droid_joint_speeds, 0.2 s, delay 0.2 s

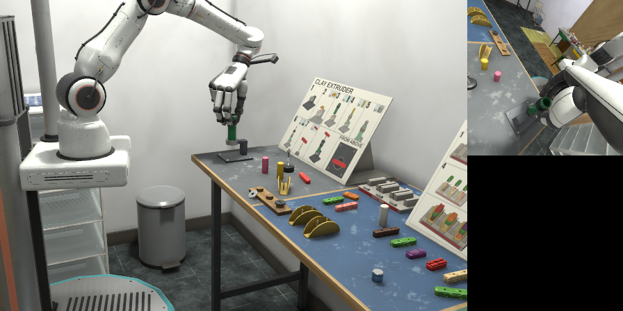R joints -26 34 82 -55 124 119, 534 165 145, -1 0 -100, -70 -72 1, 39, tips 20 36 176, 34 97 178, 9 95 177, -14 59 82, -31 58 74. Torso joints 466. Base. Camera 278 -1433 549, 15 94 -32, 99 -16 1

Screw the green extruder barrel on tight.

[-0.24, -0.59, 0.88, -0.18, -1.31, -0.53, 0.70, 0.000, 0.000, 0.000, 0.000, 0.000, 0.000, 0.000, 0.000, 0.000, 0.000, -0.003, 0.015, 0.003, -0.004, 0.011, 0.000, 0.000, 0.000, 0.00]
